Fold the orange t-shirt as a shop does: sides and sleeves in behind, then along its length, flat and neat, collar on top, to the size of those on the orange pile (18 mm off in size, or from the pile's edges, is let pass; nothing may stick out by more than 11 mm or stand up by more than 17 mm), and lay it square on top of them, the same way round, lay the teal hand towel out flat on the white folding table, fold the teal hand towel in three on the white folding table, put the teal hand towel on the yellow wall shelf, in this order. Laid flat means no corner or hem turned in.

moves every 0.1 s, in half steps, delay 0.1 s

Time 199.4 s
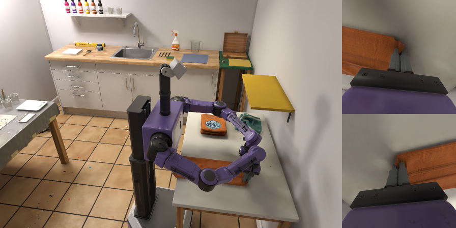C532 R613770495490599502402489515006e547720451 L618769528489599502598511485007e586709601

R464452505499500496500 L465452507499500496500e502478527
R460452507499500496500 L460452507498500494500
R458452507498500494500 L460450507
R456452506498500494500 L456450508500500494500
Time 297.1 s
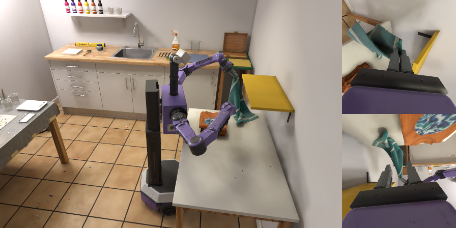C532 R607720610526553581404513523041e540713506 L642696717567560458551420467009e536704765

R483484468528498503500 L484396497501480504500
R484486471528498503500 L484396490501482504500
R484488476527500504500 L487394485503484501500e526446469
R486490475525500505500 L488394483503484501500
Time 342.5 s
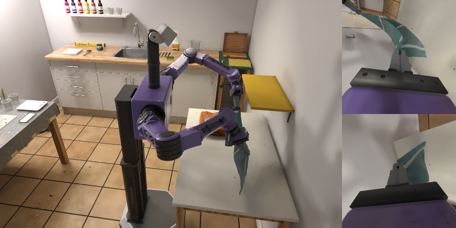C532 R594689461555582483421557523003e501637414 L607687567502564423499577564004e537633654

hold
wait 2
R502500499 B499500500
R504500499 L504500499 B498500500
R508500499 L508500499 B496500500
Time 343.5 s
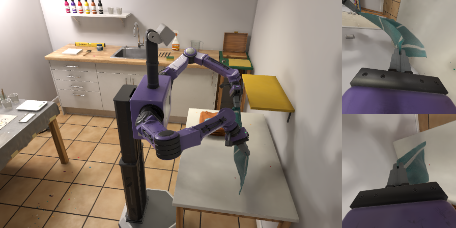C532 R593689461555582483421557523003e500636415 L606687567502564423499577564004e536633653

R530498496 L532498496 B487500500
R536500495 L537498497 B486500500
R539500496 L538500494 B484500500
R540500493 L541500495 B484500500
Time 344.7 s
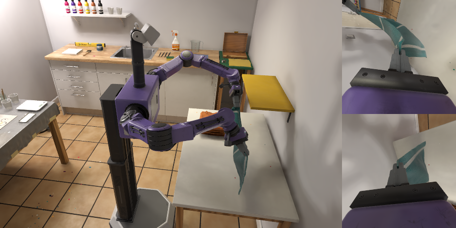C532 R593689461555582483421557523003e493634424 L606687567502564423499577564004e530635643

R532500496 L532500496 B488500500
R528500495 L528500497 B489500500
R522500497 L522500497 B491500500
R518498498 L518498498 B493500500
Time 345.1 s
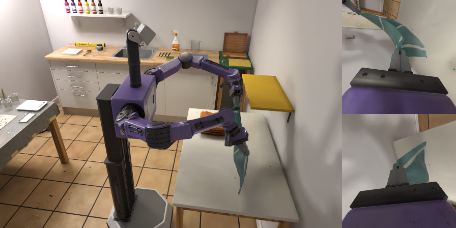C532 R593689461555582483421557523003e491634427 L606687567502564423499577564004e528636639

R512500498 L512500498 B496500500
R508500499 L510500499 B498500500
hold
hold
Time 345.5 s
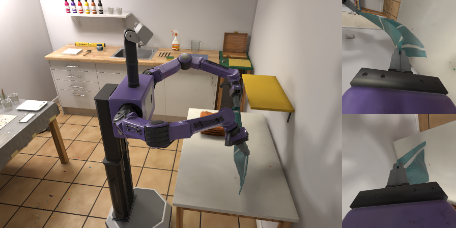C532 R593688461555582483421557523003e491634429 L606687567502564423499577564004e527637637

hold
hold
hold
hold
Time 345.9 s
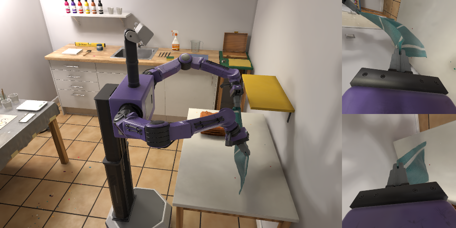C532 R594689461555582483421557523003e491634429 L607687567502564423499577564004e528637636

hold
hold
hold
hold
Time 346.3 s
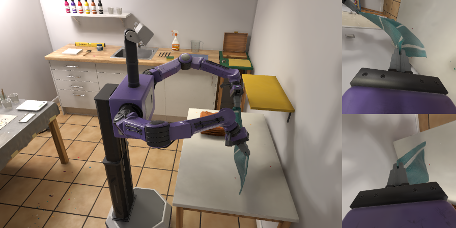C532 R594689461555582483421557523003e491634429 L607687567502564423499577564004e528637636

hold
hold
R500504500 L500504500
R499510498500498500500 L500510500
R499520498501496502500 L502520499502498499500
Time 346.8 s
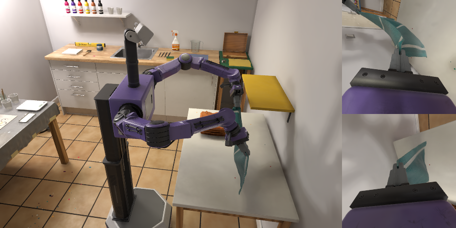C532 R594689461555582483421557523003e491634429 L607687567502564423499577564004e528637636

R497528497501494504500 L502528499503498501500
R496540495502494506500 L502540499504496501500
R494548494502492506500 L500548500
R488554495502492506500 L498552501504494501500
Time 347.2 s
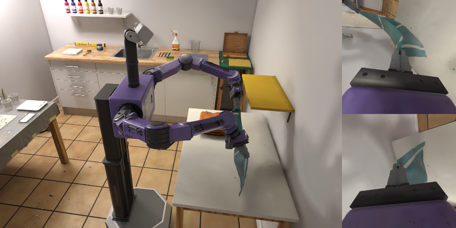C532 R593693461554583485420556521003e491636428 L607691566503565424498576565004e528638636

R483554499502492506500 L494554502
R475552502502492508500 L488552502504494501500
R470552504502492508500 L482550502504496501500
R466550505502492508500 L476548504504496501500
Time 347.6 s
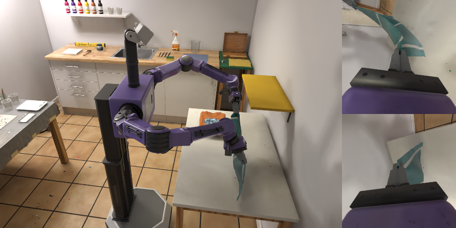C532 R591701460551585488417553518003e491639426 L607699566504567426496574567004e529640636

R461550504501492508500 L474548504504496501500
R458546505500492506500 L470546505
R456544508500492506500 L468544506504496501500
R454542508502492506500 L466542507
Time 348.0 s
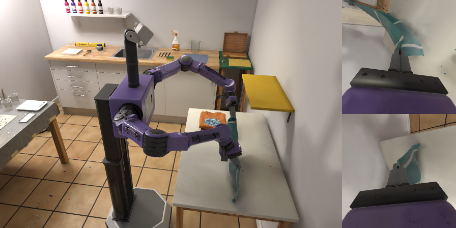C532 R585710461548587491414549515003e488642424 L603707567506569427495573568004e527641639

R454542507 L462542506
R454540507501494504500 L459540505503498501500
R452540507501494502500 L458538505
R452538507499494503500 L456536508503498501500
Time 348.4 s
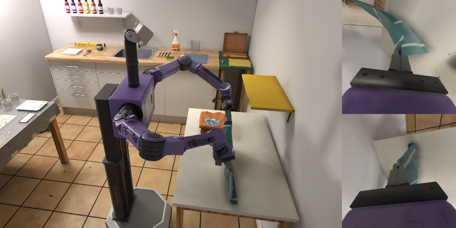C532 R578716462546588494412547512003e485644421 L597714568507570429493572569004e526641642

R450538508499494503500 L454536508504500501500
R450536508501494504500 L454536508
R450536508501494502500 L454536507
R450536508501494502500 L456536506503498501500
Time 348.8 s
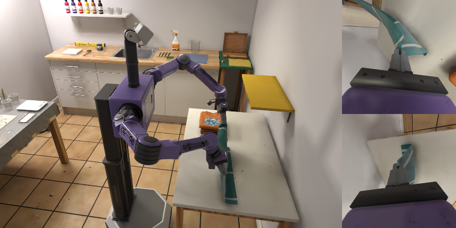C532 R570723463545589495412546509003e481647419 L590720569507571430493570571004e523641646

R450536508501494502500 L456536506
R450536508501494502500 L456536506504498501500
R450538508501494502500 L454538508
R452540507 L456538506e487508519
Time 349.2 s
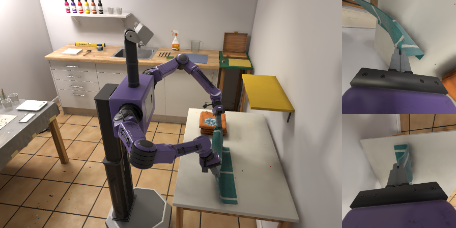C532 R562728465545589497411545507003e477649417 L583726570507572431492569571004e521641649

R454540507500494500500 L456540508503500501500e488516521
R454540508499494498500 L458540507e489516518
R456540508499494496500 L458540507
R456542508499496496500 L458542505
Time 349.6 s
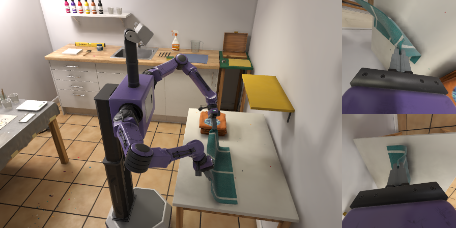C532 R555735466545589498411545504003e473652415 L576733571507573432492568573004e519643652

R458542505500496494500 L458542505502500499500
R458542507500496494500 L460544507
R458542505500494494500 L460542507
R458542507500494494500 L460542507
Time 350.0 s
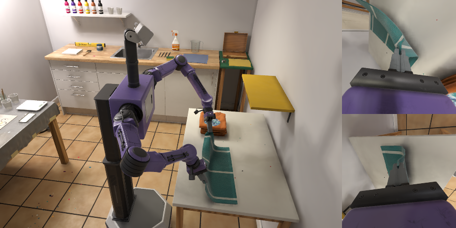C532 R548742467548588499412548502003e469656413 L569739572507573432492568573004e518646654

R458542507500494494500 L458542507503500501500
R456544508500496494500 L458544507
R458542507499496492500 L460542507
R458542505499496492500 L460542507
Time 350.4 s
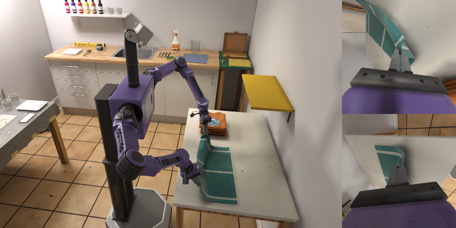C532 R541749468551586501414551499003e466659413 L563746573507574433492567573004e517648655

R458542505501496491500 L460542507498500501500
R458542507501496491500 L460542507
R458542507501496489500 L459544505
R460542507501496489500 L460542507497502499500
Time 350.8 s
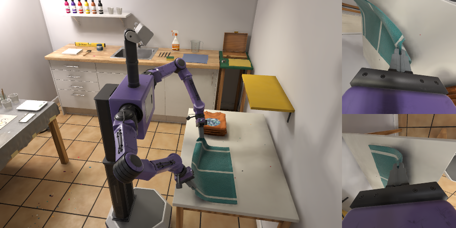C532 R534755469555584502416555498003e463662412 L556753574507574433492568573004e516653657

R462540506501496489500 L460540507
R466536505499496492500 L466536507497502499500
R470530505499498492500 L472530505
R478522503500498494500 L478522503498500501500
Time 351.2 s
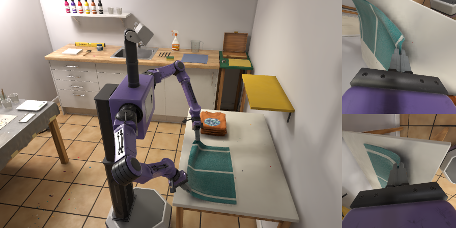C532 R528762470559581503420559496003e461665412 L550760575507573432493569572004e514658659

R484516503 L484514503498500501500
L492508501
hold
hold
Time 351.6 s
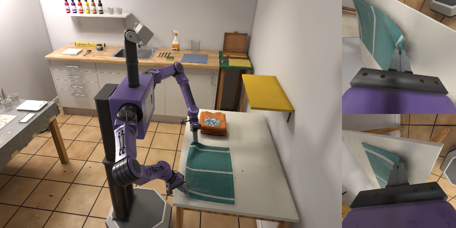C532 R525765471561579504421561496003e462667412 L547763576506572431493569572004e513661661

L500500500
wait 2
R497502499 L498504501
R496508499500498500500e494506500 L497508503498500501500
R493514498498496501500e493506498 L496516506
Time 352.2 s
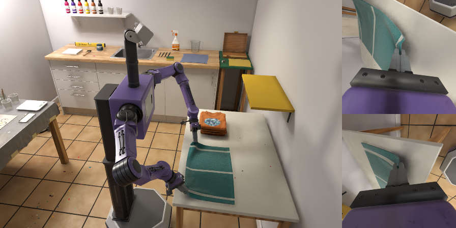C532 R525765471561579504421561495003e462667412 L547763575506572431493569572004e513661661

R489518499499494503500e494508500 L494522508
R489522499499494503500e496512501 L493526511497500499500
R487524500501494502500 L493526511496498499500
R487524500501494502500 L491526511
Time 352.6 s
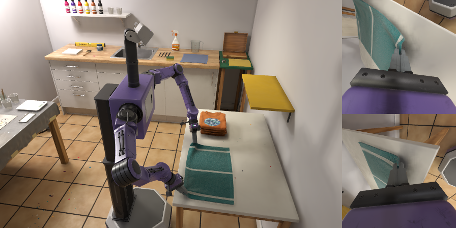C532 R523768470560580505421561493003e461668412 L546766576506571430494570571004e512664661

R487522500501492502500 L493526511
R489518499499494503500 L492522509498500501500
R493514498499496503500 L494518506
R496510499
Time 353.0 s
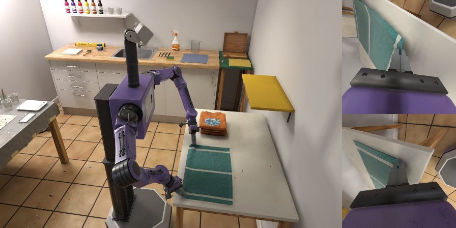C532 R522772470559580507420560490003e461669413 L545770578507570429493572570004e510669662

hold
L501502502
R500500500
R500500500500498500500
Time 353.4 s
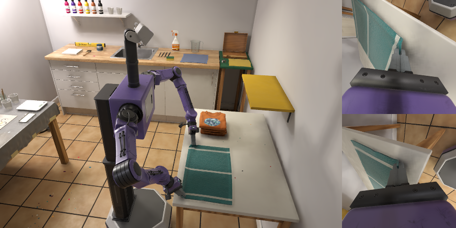C532 R521773470559581507420559490003e461670413 L544772579507570429493572569004e509670663

hold
hold
hold
R502498499500500500510 L499498498499500498510
R504496501500500500512 L499496496499500498511
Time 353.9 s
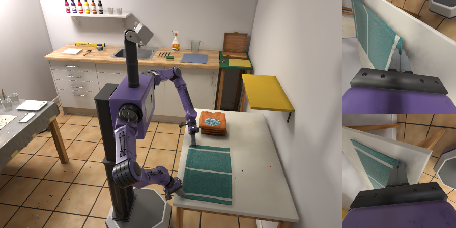C532 R521773470559581508420559489003e461670413 L544772579506570429493572569004e509670663

R506494500 L500494494
R507494502 L500494494
L501494496
hold
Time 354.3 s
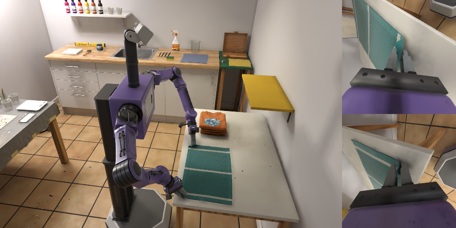C532 R522772470559581508420559489015e461670413 L544771578507569428494572569015e509670663

hold
hold
R497498499 L501500502
R493498498 L500498506
R487496498 L499494511
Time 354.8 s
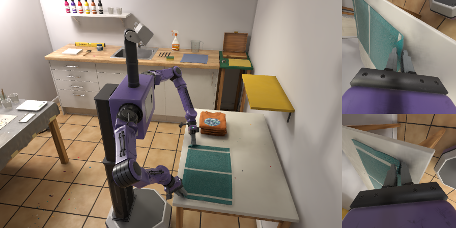C532 R522772470559581508420559489015e461670413 L544771578507569428494572569015e509669663

R478494497 L499492515
R473490496 L497486518
R472484497 L498484520
R474480498 L496478520
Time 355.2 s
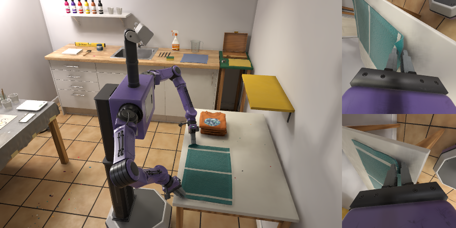C532 R519771470558581508420559489015e458669412 L544770580507569428494572569015e508668664

R478476497 L497476518
R480474498 L499472515
R485474499 L499474511
R489478499 L499478509
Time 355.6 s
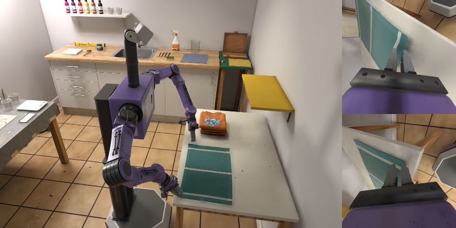C532 R515768469559581508420559489015e451667411 L544766583507569428494572569015e505665666

R494484500 L500484506
R496492499
hold
hold
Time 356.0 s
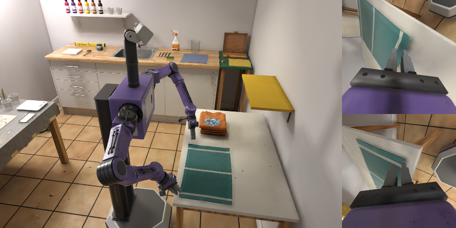C532 R514765469559581508420559489015e447666411 L544763584507569428494572569015e504663667

hold
R501498504498498501500 L499496503500502500500
R503496510498492501500 L497492503500506500500
R506492517496484501500 L494484506501510497500
R506490525494478502503 L492478507503514495503
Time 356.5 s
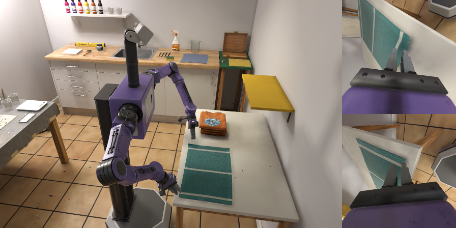C532 R514764470558581508420559488015e447666411 L544762584506569428494572569015e504663668

R509486533490470503500 L489468510503520491500
R509484541489464506500 L485462511505526490500
R510482545487458506500 L483456514505528488500
R510482549487454506500 L483454514506530487500e471480514
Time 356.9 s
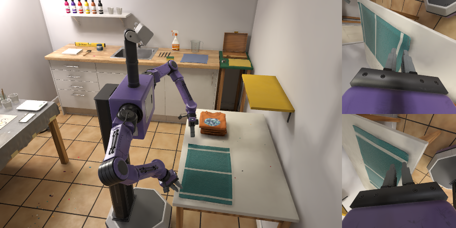C532 R515762474555582513422557474018e449666411 L542758586502570429504571570018e502659669

R508482552487454504500 L482454516506532487500
R506484553487454504503 L482458516506534486500
R503486554487456504500e546506506 L483464518506536486503
R499490555487458506500e552504506 L485470519506538486504
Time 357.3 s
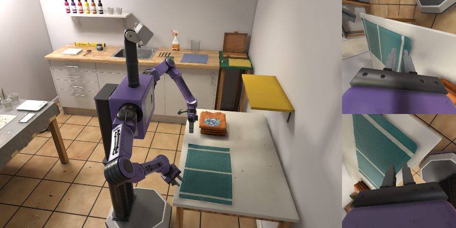C532 R517759483549585520430552451021e455665411 L539751588495573432522567571018e496656671

R496494558489460506500 L486476521508542485500
R494496559489462504500 L487482523507544483500
R492500559490464503500 L487488523509544482500
R488500561490464503504 L487490525509546482500
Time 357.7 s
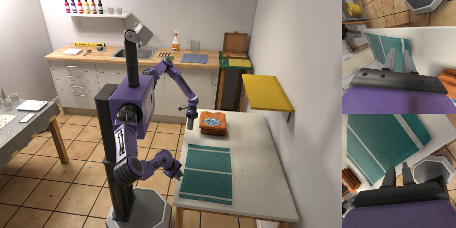C532 R516758492541588524442546433021e464666413 L537746592487576436543562566022e493656673

R487500559491466505500 L489490525509546482500
R487500559489466504500 L489490525509546482504
R487500559489466504500 L489490525506544481500
R488502561490464503500 L489490525506544481500
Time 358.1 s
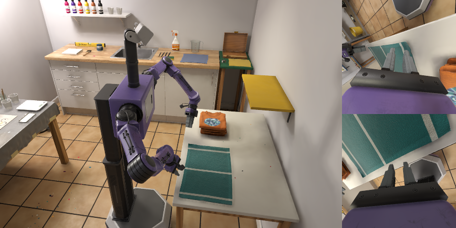C532 R514758501534590527456541420025e477666417 L535745596480581444564554555027e493655673

R488502561491464505500 L489490525507546483500
R488500561491464505503 L489490525509546482500
R487500559489466506500 L489490525509546482500
R487500559489466504500 L492492526508544480503
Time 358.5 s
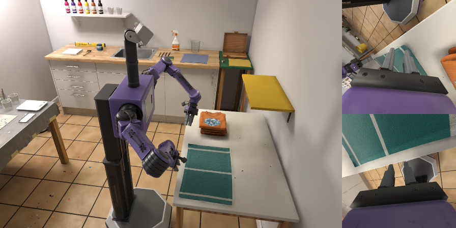C532 R513759511527592528472535411028e490666423 L533743600476585453581544538026e492654673

R486500559489466504500 L492492526508544480500
R484500560490464503503 L492492528508546480504
R482500561491464505500 L490494526509546482500
R480502561491464505500 L492496526509546482500
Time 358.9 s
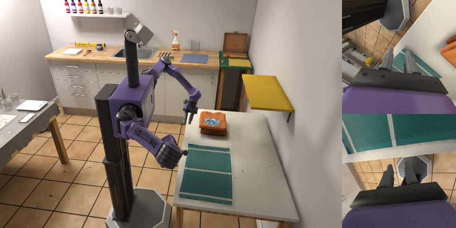C532 R510759521520594526489529405031e502664434 L532742604475590464593533518031e490655674

R478502562489464506500 L490498526509544482500
R476502562489462504503 L492500528509544482500
R474502563489462504500 L492500528509544482500
R472502564490462503500 L492502528509546482504
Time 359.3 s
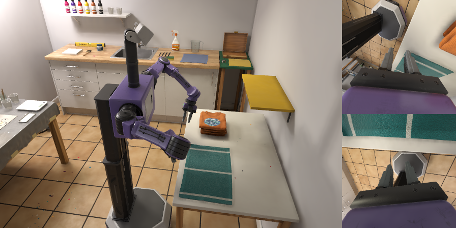C532 R507759530512596524509523403034e512663446 L530741608476594475597523495031e487656675

R472502564491464505500 L492502526506546481500
R474502563491464505500 L492502526506546481500
R475502560489464504500 L492500526508544480500
R474500563489462504503 L492500528509544482500
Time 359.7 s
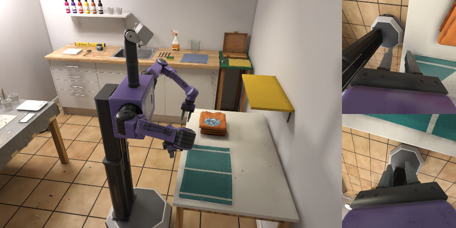C532 R503760541505598520528518406034e518663460 L529741613481597484595514471035e483660676

R474502563489462504500 L494500527509544482500e460530507
R474502563489464506505 L494500527509546482504
R475502560491464505500 L493500525509544482500
R476500556491466505500 L493500523509542482500
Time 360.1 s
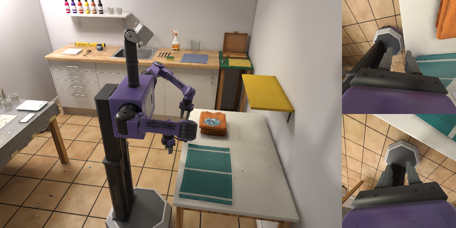C532 R499760551499599514547513413039e522662475 L528741617488599492585506448035e476666677

R479500551492470502500 L494500521507538483500
R483500543492474502500 L495500516506532487500
R488500533494480502500 L498500513503524491500
R490500522496486501500 L499500509502516493500
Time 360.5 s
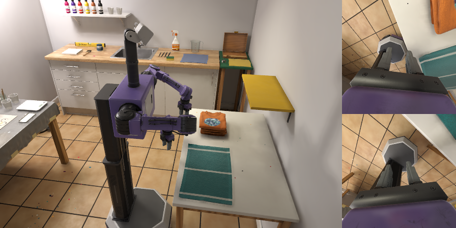C532 R495760560495600509562510422039e522663487 L527742621497600498572501431039e468672677

R495500512
L498500501501504497500
L500500500502502499500
hold
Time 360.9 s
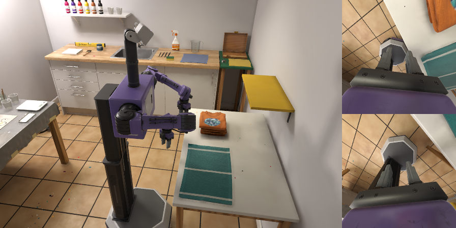C532 R494760562494600506566509426039e522663491 L527742622500600499567500426039e465674677

L500500500
hold
B500500503
B500500511
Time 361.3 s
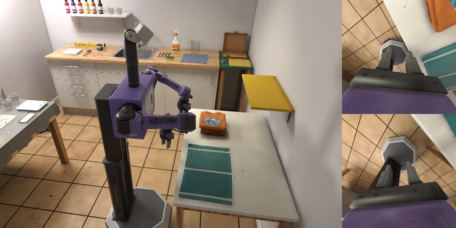C532 R494760562494600507566509426039e522663491 L527742622500600500567500425039e465673677

B500500523
L498500501 B500500536
R499500503 B500500548
B500500558
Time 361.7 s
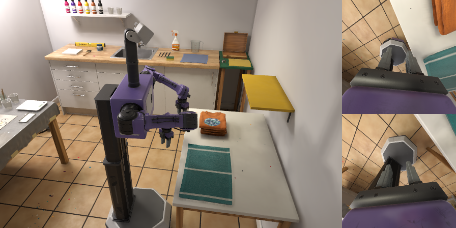C532 R493760565494600506570509429039e525663495 L522742626499600500571501429039e458673678

B500500566
L498500501 B500500573
R500500500500498500500 B500500578
B500500582
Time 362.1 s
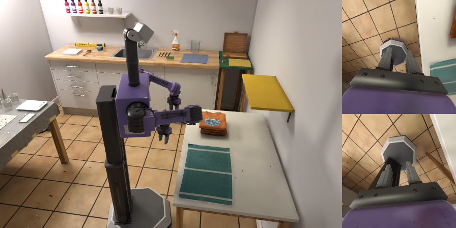C532 R489760575493600505582509443039e533663512 L507742640499600500582500443039e434674679

L498498501 B500500583
B500500583
B500500580
B500500575
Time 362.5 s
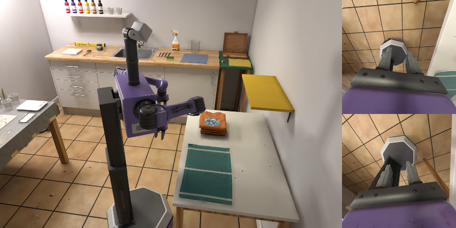C532 R481760586492600503593509465039e539663534 L483742653500600500593500464039e402674674

B500500568
L502500499 B500500560
B500500550
B500500539
